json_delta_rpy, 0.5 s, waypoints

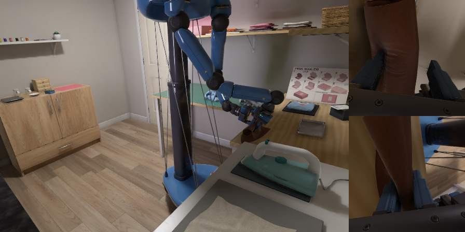R 441 -33 865, -47 0 -88, -88 1 47, 23. L 439 79 872, 97 -1 -24, 24 -1 97, 72. Base. Camera 831 -1129 1380, -63 69 -36, 76 65 -6

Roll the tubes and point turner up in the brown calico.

{"right": {"position": {"x": -1.0, "y": -0.2, "z": 1.6}, "rotation": {"roll": 0.3, "pitch": 11.6, "yaw": 0.0}, "grip": 0.22}, "left": {"position": {"x": 17.9, "y": -1.4, "z": -2.7}, "rotation": {"roll": -0.3, "pitch": -3.8, "yaw": 0.0}}, "base": {"forward": 0.1, "left": 0.0, "turn_left": 0.0}}
